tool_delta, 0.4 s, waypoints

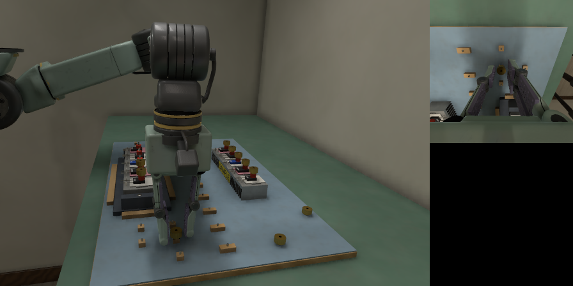R -45 250 392, -1 100 0, -97 0 -26, 25. Base. Camera 292, 1 29 96, 100 -5 0

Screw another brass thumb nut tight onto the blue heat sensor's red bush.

R500500500500500500486 B500500500
